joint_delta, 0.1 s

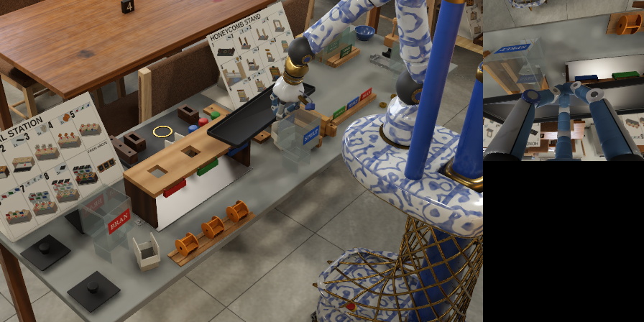R joints -45 8 5 126 -22 39 12, 348 252 272, 27 -3 -96, 57 81 13, 0, tips 0 -5 146, 8 1 146, -8 6 147. Torso joints 585. Base. Camera -652 1490 1342, 54 -57 -62, -72 -69 1

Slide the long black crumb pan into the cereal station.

R404559489430493528583526t500522485i472487477m528481475 B500500500
